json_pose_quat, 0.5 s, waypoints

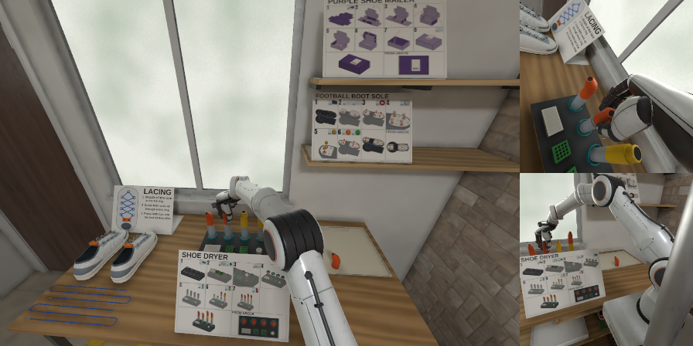R 775 395 203, 4 0 -100, 78 63 4, 27, tips 22 41 177, 34 88 178, 9 90 178, -15 61 79, -31 59 72. Base. Camera 34 165 853, 88 7 -46, 8 -100 0
{"arm": {"position": [0.775, 0.395, 0.203], "rotation": [0.019, 0.430, 0.903, 0.011], "gripper": 0.027, "thumb": [0.022, 0.041, 0.177], "index": [0.034, 0.088, 0.178], "middle": [0.009, 0.090, 0.178], "ring": [-0.015, 0.061, 0.079], "little": [-0.031, 0.059, 0.072]}, "base": [0.000, 0.000, 0.000]}

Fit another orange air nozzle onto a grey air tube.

{"arm": {"position": [0.775, 0.395, 0.191], "gripper": 0.011, "thumb": [0.021, 0.053, 0.175], "index": [0.033, 0.084, 0.177], "middle": [0.009, 0.082, 0.175], "little": [-0.030, 0.059, 0.073]}}
